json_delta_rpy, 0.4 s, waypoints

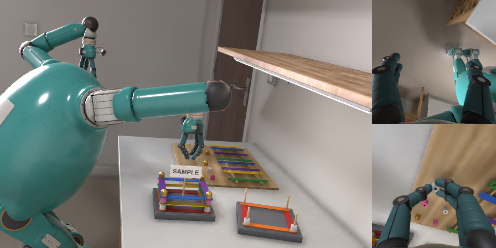R 448 -193 46, 0 1 -100, 100 -2 0, 4, tips 0 -11 145, 12 10 147, -12 11 146. L 265 390 236, 0 -1 -100, 0 -100 1, 126, tips 0 75 145, 12 -74 147, -12 -74 147. Base. Camera -433 -1338 537, 58 78 -25, 82 -57 11

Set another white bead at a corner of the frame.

{"right": {"position": {"x": 5.2, "y": -64.8, "z": 31.3}, "grip": 0.00, "thumb": {"thumb_x": 0.0, "thumb_y": 7.9, "thumb_z": -3.3}, "index": {"index_x": 0.0, "index_y": -5.6, "index_z": -2.7}, "middle": {"middle_x": 0.0, "middle_y": -5.8, "middle_z": -2.1}}, "left": {"position": {"x": 0.0, "y": -0.3, "z": 0.1}, "rotation": {"roll": 0.6, "pitch": -0.2, "yaw": 0.1}}, "base": {"forward": 0.4, "left": 0.2, "turn_left": 0.1}}
